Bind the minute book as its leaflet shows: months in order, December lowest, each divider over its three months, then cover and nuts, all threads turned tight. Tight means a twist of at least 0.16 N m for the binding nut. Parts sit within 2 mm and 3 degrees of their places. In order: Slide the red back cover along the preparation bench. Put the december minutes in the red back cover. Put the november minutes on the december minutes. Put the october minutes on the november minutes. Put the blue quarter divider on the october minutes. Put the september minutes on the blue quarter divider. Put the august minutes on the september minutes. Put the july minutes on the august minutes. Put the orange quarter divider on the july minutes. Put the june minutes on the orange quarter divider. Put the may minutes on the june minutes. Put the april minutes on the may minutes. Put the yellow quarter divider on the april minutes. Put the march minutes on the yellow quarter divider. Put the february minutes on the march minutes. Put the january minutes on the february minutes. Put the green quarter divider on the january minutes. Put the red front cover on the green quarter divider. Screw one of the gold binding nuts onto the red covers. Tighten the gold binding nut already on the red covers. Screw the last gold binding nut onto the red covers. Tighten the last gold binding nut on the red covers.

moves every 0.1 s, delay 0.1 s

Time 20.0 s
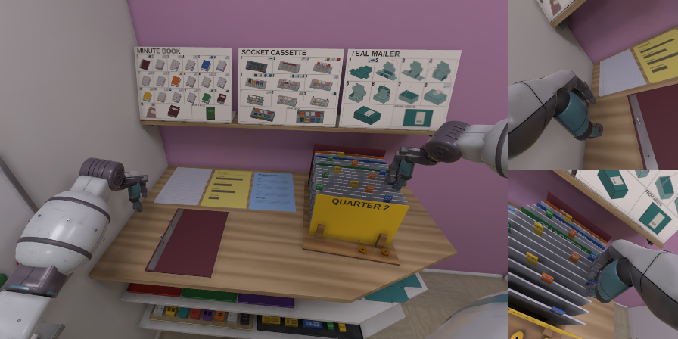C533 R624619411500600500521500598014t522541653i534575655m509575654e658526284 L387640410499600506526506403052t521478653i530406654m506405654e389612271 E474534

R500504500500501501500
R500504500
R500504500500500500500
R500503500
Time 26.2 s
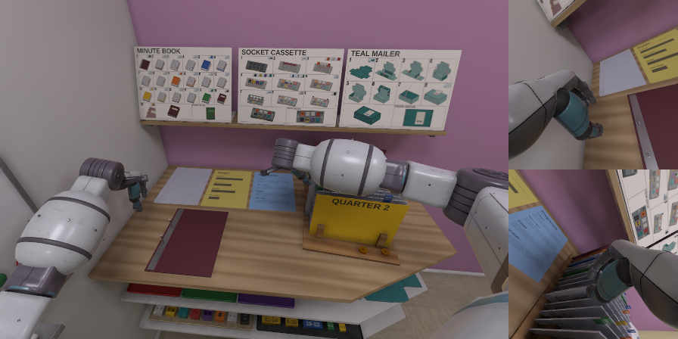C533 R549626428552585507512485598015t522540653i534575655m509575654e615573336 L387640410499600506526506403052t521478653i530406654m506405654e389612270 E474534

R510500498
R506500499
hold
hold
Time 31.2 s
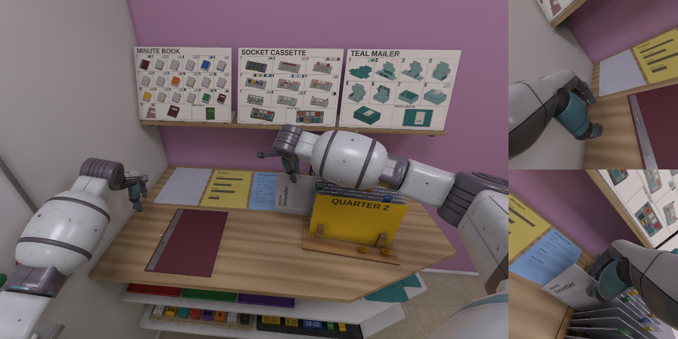C533 R539626431515599502520495598014t521540653i533575655m509575654e618574334 L387640410499600506525506403052t521478653i530406654m506405654e389612271 E474534

R527498495498501516500
R516499497499500510500
hold
R500501500
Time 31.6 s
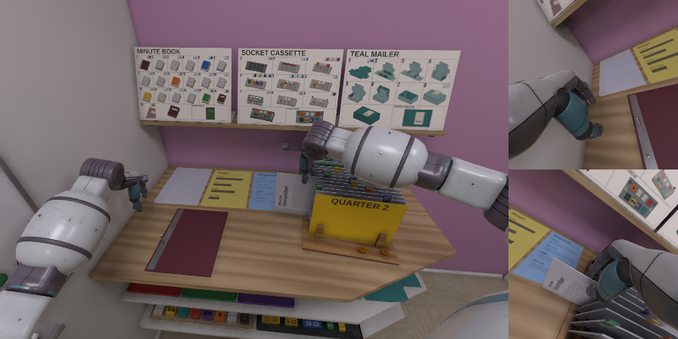C533 R546626429500600500521500598014t521540653i533575655m509575654e628569327 L387641411499600505526506403052t521478653i530406654m506405654e389612271 E474534

hold
hold
hold
Rt500505500i500497500m500497500
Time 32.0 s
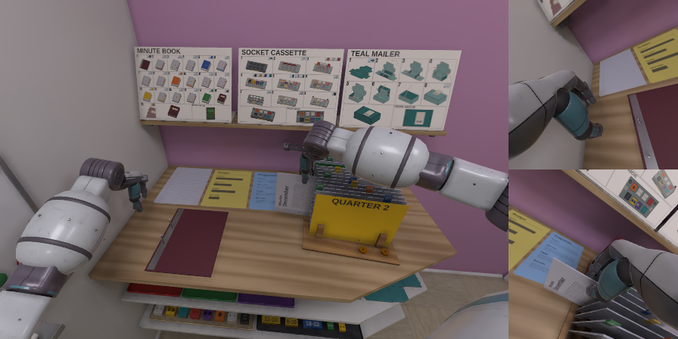C533 R546626429500600500521500598014t521540653i533575655m509575654e628569327 L387640411499600505526506403052t521478653i530406654m506405654e389612271 E474534

Rt500506500i500495500m500495500
Rt500506500i500495500
Rt500506500i500495500m500495500
Rt500505500i500495500m500495500
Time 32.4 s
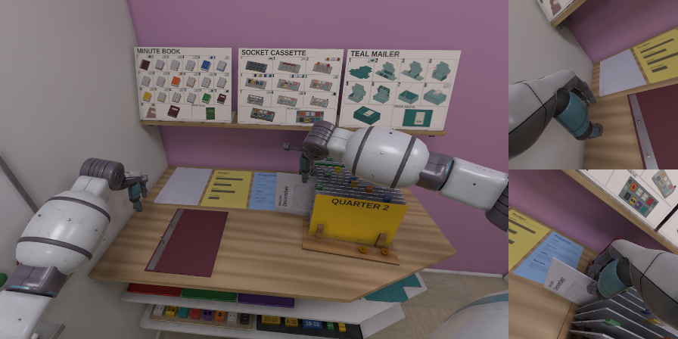C533 R546626429500600500521500598002t521547654i534569655m509569655e628569327 L387640411499600505526506403052t521478653i530406654m506405654e389612271 E474534

Rt500505500i500494500m500495500
Rt501506498i499497499m500498499
Rt502517493i498494497m499494496
Rt503527488i497490494m499490493
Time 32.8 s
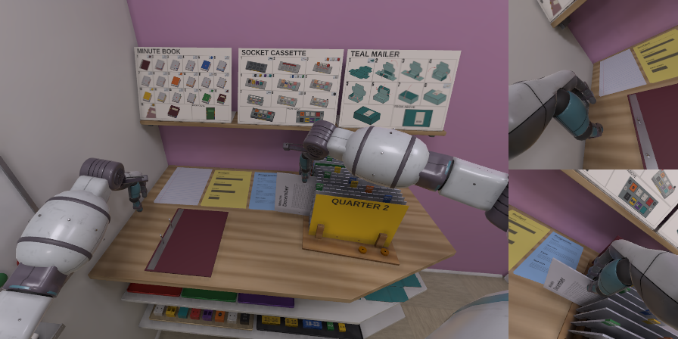C533 R546626429500600500521500598000t522549654i533568655m509568655e628569327 L387640411499600506526506403052t521478653i530406654m506405654e389612271 E474534

Rt503528488i497487494m499488493
Rm499487494
Rt503526489
R500499500
R496495501
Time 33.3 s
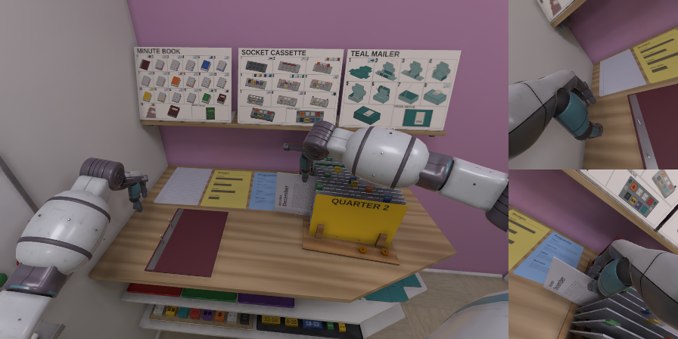C533 R546626429500600500521500598000t521550653i533568654m510568654e628569327 L387640411499600506526506403052t521478653i530406654m506405654e389612271 E474534

R488489503
R476483505
R464479508
R452477510
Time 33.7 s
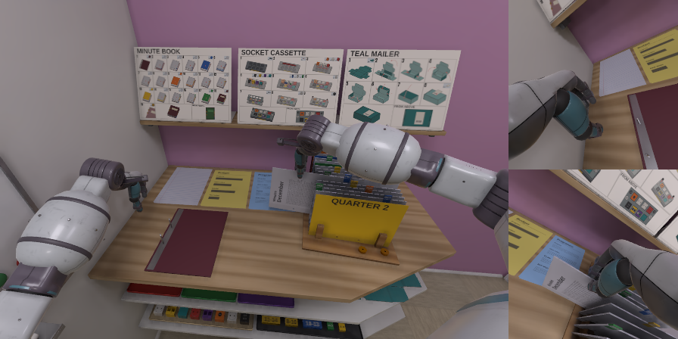C533 R537619432500600500521500598000t521550653i533568654m510568654e621571332 L387640411498600506526506403052t521478653i530406654m506405654e389612271 E474534

R443478512
R440479512
R439478512e447504531
R444480510499502501500e450500527
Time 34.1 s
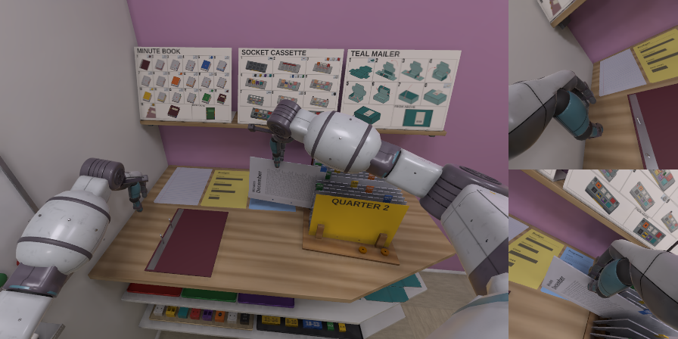C533 R509609437500600500521500598000t521550653i533568654m510568654e601575344 L387640410499600505526506403052t521478653i530406654m506405654e389612270 E474534

R451483508497504504500e455500521
R461490503495506507500
R472498497492509511500
R482505492489512514500
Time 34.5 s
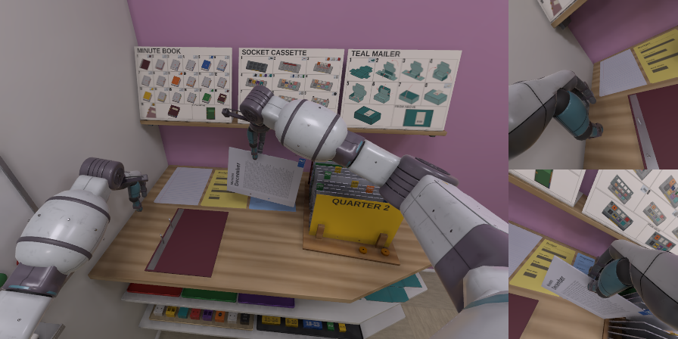C533 R495606437489599493529510595000t521550653i533568654m510568654e585576351 L387640410499600505526506403052t521478653i530406654m506405654e389612271 E474534

R488508489487514517500
R490509488486514518500
R490511487486514518500
R489511487486514518500e501515494
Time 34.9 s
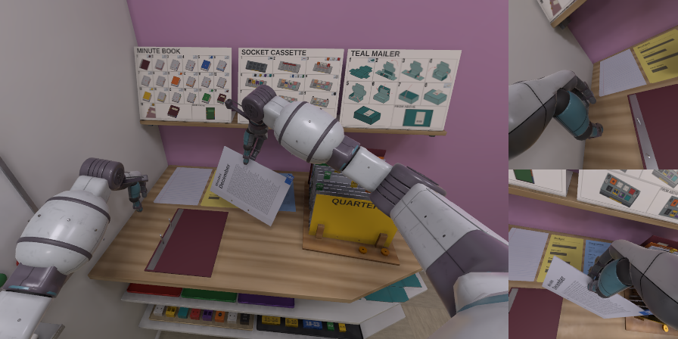C533 R487610431459588478542540581000t521550653i533568654m510568654e583583349 L387640410499600506526506403052t521478653i530406654m506405654e389612270 E474534

R489511486485514518500
R490511486485515518500i498487495m498487493
R491514486485515518500
R490518486486514518500
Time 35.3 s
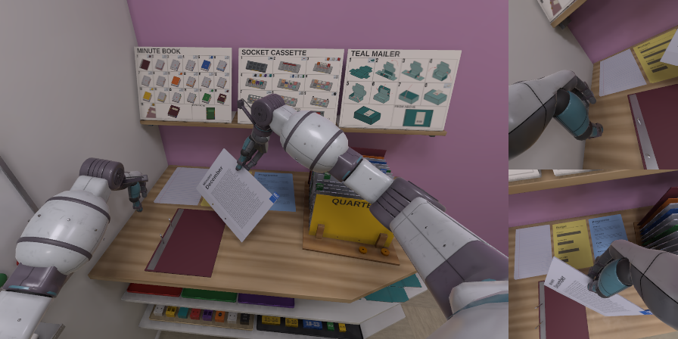C533 R482614426435571473544564563000t521550653i533568654m509568654e585591345 L387640410499600505526506403052t521478653i530406654m506405654e389612270 E474534

R489522486486514518500
R489526485485514518500
R489529485485514518500
R488532484485514518500
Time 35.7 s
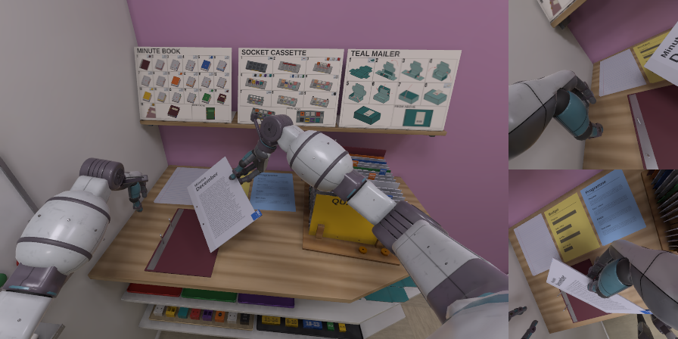C533 R477624420415546477536585539000t521550653i533567654m509567654e587604337 L387640410499600506526506403052t521478653i530406654m506405654e389612270 E474534

R488533484486515519500e506534472
R488533484486515519500
R488532483486515519500
R487533483486514518500
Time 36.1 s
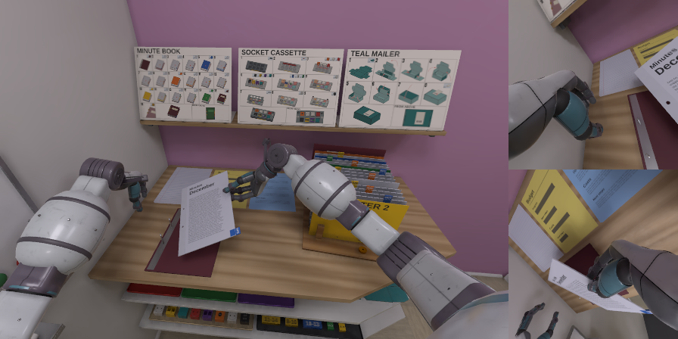C533 R470638413401515492514598511000t521550653i533567654m509567654e588619325 L387640411499600506526506403052t521478653i530406654m506405654e389612271 E474534

R487532483486514517500
R489527486487513516500
R491523488490510514500
R493515492493507509500
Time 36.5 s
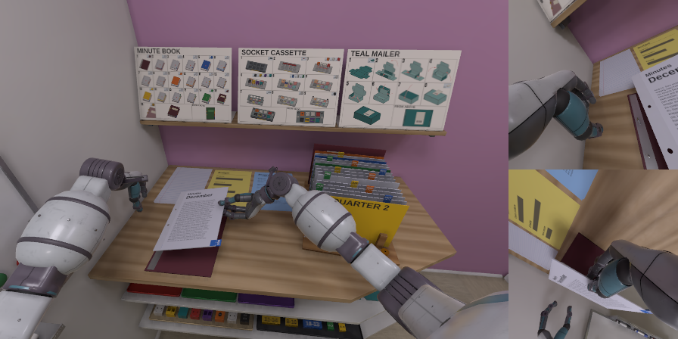C533 R465648408401494508494600493000t521550653i533567654m509567654e586632311 L387640411499600506526506403052t521478653i530406654m506405654e389612271 E474534

R497507496
R500501499499501502500
R500500500
hold
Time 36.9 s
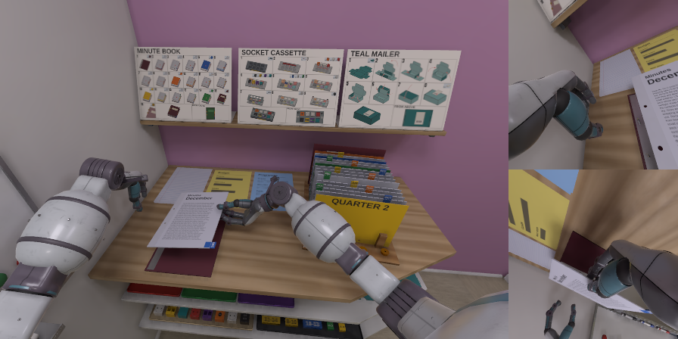C533 R465649407401492510491599491000t521550653i533567654m509567654e585635309 L387640411499600506526506403052t521478653i530406654m506405654e389612271 E474534

Ri498489496
hold
hold
R499499500
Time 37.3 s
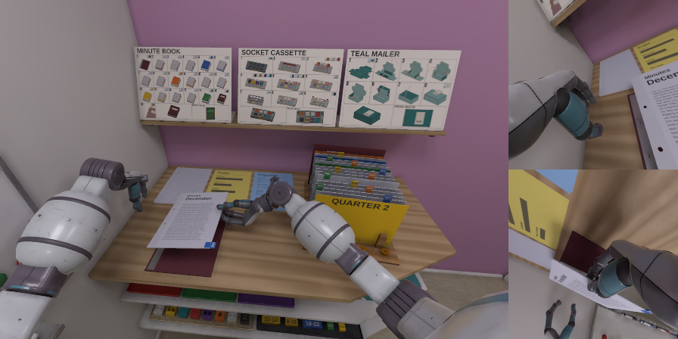C533 R465649407401492510491599492000t521550653i533567654m509567654e585635309 L387640411499600506526506403052t521478653i530406654m506405654e389612271 E474534

hold
hold
hold
R497505499501500500500
R492510498502500500500
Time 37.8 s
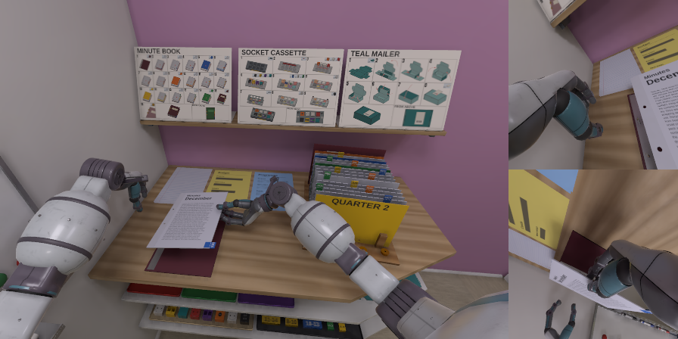C533 R464649407401492510492599492000t521550653i533567654m509567654e585635309 L387640411499600506526506403052t521478653i530406654m506405654e389612271 E474534

R489514497503500500500
R488515497504500500500
R489514497503501500500
R491512498503501500500
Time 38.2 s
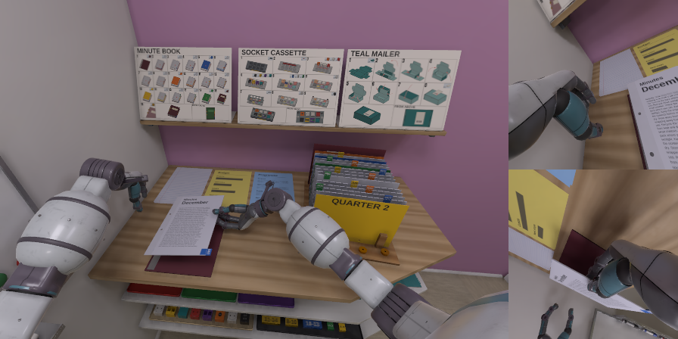C533 R459656406401493510492600498000t521550653i533567654m509567654e581637307 L387641411499600505526506403052t521478653i530406654m506405654e389612271 E474534

R494507499
hold
hold
hold
